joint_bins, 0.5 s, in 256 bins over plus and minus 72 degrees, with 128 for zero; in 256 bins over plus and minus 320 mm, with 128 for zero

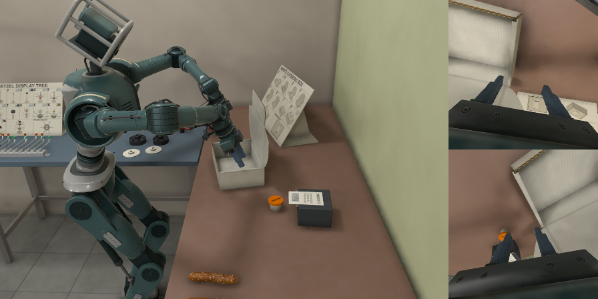R joints 108 37 -118 105 -105 60 -94, 531 -147 151, 42 3 -90, 18 98 12, 46. L joints 98 44 -107 109 -112 70 -105, 513 183 134, 40 2 -92, -7 100 -1, 80. Torso joints 389. Base. Camera 438 -1432 872, 2 88 -47, 100 -5 -4

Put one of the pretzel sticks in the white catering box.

126 156 129 133 135 134 170 107 129 162 122 133 137 123 99 185 128 128 128 128
